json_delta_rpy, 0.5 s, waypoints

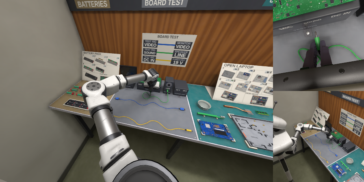R 864 29 55, 40 -1 -92, -1 -100 0, 9. Base. Camera 253 19 558, 74 17 -65, 22 -98 0

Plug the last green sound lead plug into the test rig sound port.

{"arm": {"position": {"x": 27.2, "y": -0.5, "z": -0.1}, "rotation": {"roll": 0.0, "pitch": 0.0, "yaw": -0.5}, "grip": 0.00}, "base": {"forward": 0.2, "left": 0.0, "turn_left": 0.0}}
